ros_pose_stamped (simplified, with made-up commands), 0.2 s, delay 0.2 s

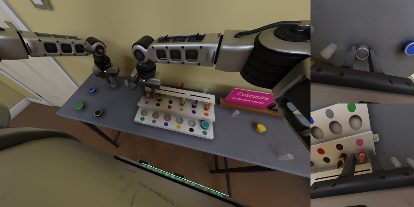R 395 149 71, 0 0 -100, -7 100 0, 35. L 445 386 20, 0 0 -100, -33 94 0, 32. Base. Head 18 55. Camera 109 22 443, 54 18 -82, 31 -95 0
right_pose: {position: {x: 0.3950, y: 0.1487, z: 0.0714}, orientation: {x: -0.035, y: 0.999, z: 0.002, w: 0.001}}
right_gripper: {position: 0.0345}
left_pose: {position: {x: 0.4454, y: 0.3855, z: 0.0196}, orientation: {x: -0.168, y: 0.986, z: -0.002, w: 0.001}}
left_gripper: {position: 0.0316}
base: {forward: 0.0000, left: 0.0000, turn_left: 0.000}
head: {pan: 0.313, tilt: 0.962}

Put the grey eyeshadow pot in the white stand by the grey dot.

right_pose: {position: {x: 0.3998, y: 0.1282, z: 0.1482}, orientation: {x: -0.035, y: 0.999, z: 0.001, w: 0.001}}
left_pose: {position: {x: 0.4283, y: 0.3432, z: 0.0451}, orientation: {x: -0.147, y: 0.989, z: -0.003, w: 0.001}}
left_gripper: {position: 0.0268}
base: {forward: 0.0000, left: 0.0001, turn_left: 0.000}
head: {pan: 0.310, tilt: 0.959}
